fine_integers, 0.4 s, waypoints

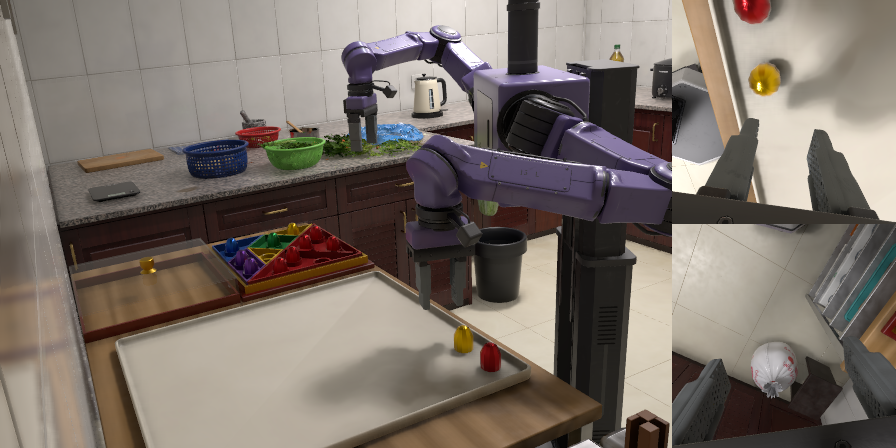R 400 -245 200, 0 0 -100, 36 93 0, 94. L 274 472 83, 1 0 -100, 98 21 1, 42. Base. Camera 348 1365 502, 8 -95 -31, -99 -6 -8
39996,-24503,20015,-5815,-30872,-33,9400,27358,47187,8283,19720,24312,51,4189,0,0,0

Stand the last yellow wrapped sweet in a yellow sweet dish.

39979,-24534,20004,-5791,-30903,-29,9400,24171,49708,6792,19678,24479,-122,4189,-6,-1,3
